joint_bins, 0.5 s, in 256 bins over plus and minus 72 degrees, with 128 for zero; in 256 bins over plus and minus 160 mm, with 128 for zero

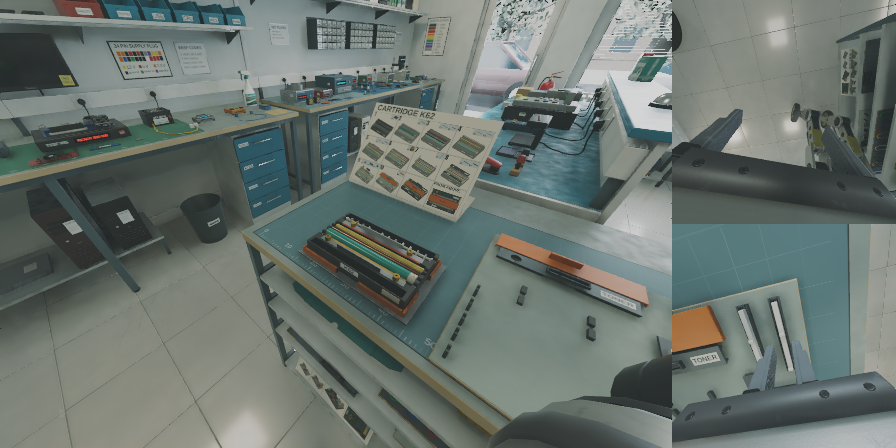R joints 99 124 -93 60 83 -91 2, 9 -749 69, 0 -1 -100, -92 -40 0, 23. L joints 2 112 10 113 115 -91 25, 334 390 220, 0 0 -100, 0 -100 0, 110. Torso joints 425. Base. Head -25 37. Camera 119 -37 432, 72 -34 -60, -42 -91 0

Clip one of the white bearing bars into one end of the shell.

134 128 117 127 128 135 129 53 128 128 128 128 128 128 128 255 128 128 128 128 128 128
